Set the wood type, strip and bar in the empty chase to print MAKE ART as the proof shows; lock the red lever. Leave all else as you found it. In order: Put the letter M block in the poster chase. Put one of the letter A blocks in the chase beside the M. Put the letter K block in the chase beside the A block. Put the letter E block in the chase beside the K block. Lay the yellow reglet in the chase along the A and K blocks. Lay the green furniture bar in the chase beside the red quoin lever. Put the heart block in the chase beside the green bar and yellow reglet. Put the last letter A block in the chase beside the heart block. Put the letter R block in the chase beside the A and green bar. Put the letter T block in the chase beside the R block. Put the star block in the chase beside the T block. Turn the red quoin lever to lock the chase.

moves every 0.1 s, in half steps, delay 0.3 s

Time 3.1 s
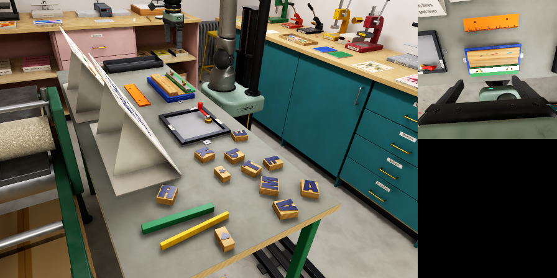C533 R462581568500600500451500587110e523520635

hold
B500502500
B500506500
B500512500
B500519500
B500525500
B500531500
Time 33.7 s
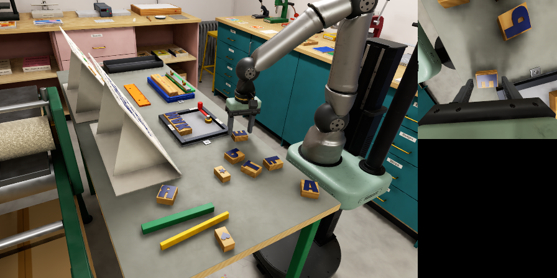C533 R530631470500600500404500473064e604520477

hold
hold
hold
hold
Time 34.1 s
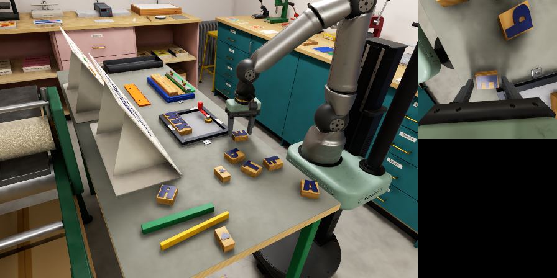C533 R530632470500600500404500473050e603520477

hold
R500488500
R497472499500502500500
R489456497500514500500
R478448497499530498500
R468456498499550498500
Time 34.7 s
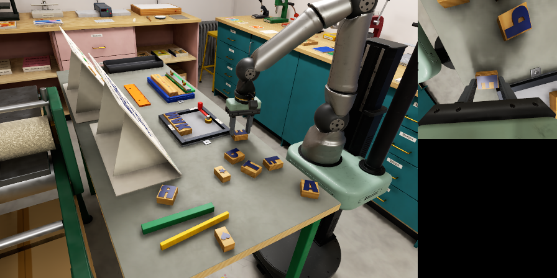C533 R530630470500600500404500473050e604520477

R463468497500566500500
R463478495500572500500
R463484495500572500500
R461488496500572500500
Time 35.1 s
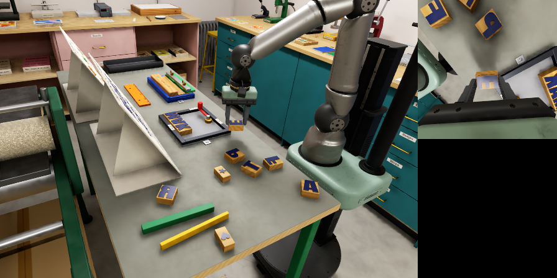C533 R523619470500600500400500510050e604520477

R465492495500572500500
R465496495500574500500
R465498496500574500500
R465498496500572500500
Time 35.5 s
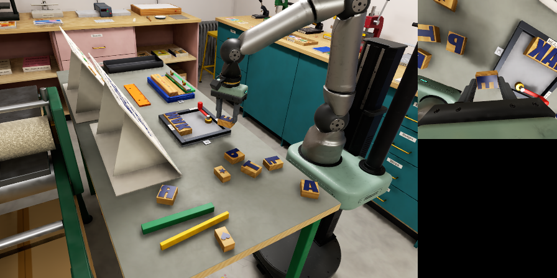C533 R516616469500600500417500555050e599520477

R465500496500572500500
R465500496501572502500
R465500496501572502500
R465500496500572500500
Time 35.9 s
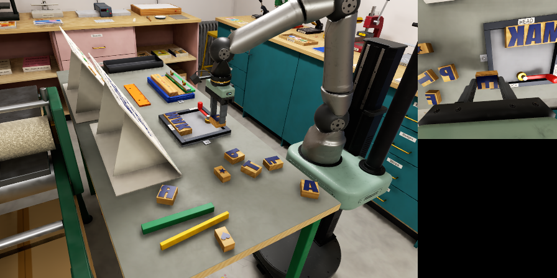C533 R507616467500600500466500594050e590522476

R463500495500574500500
R463500495500574500500
R463500495500572500500
R460500494501572502500e466512498
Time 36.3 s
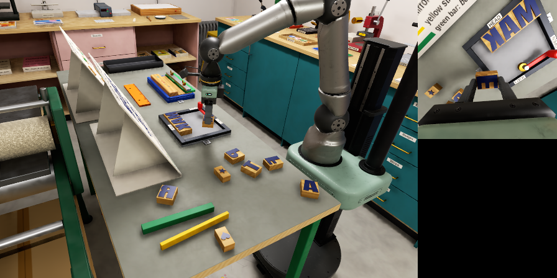C533 R499616467500600500522500598050e583524474

R458502494501572502500e463514497
R459510496498566501500
R465518495498554501500
R479524498500534500500
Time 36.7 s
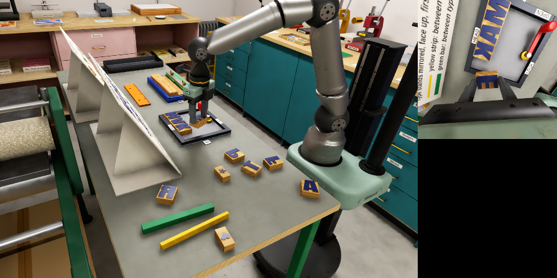C533 R490616466500600501571500571050e575527473

R492526501
R498520501501502502500
hold
R502502499500500500500
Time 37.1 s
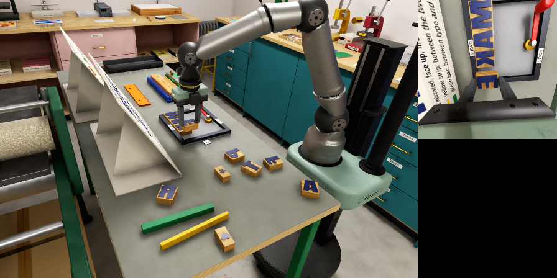C533 R485620465500600500587500549050e570529472

hold
hold
hold
R500506500
